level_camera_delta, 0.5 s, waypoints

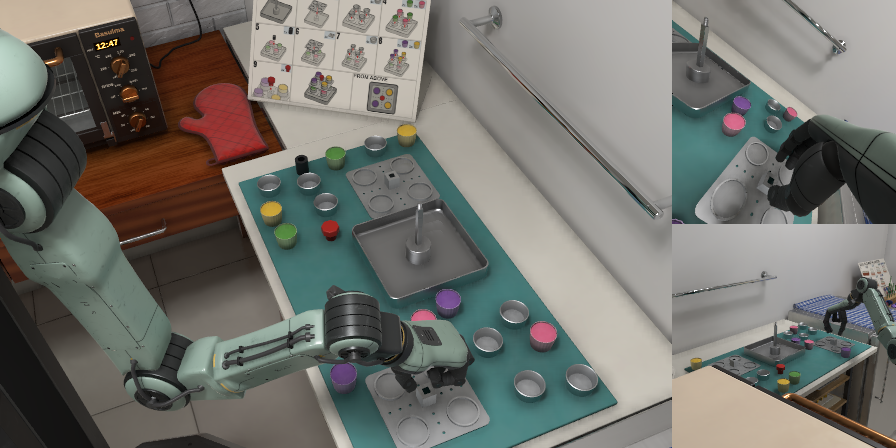R 86 986 610, 0 100 0, 93 0 36, 37, tips 20 28 149, 31 84 150, 8 84 150, -13 48 80. Camera 1866, -4 72 69, 100 6 0

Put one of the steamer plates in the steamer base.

R499543499499500500499t500500500i500500500m500500500r500500500
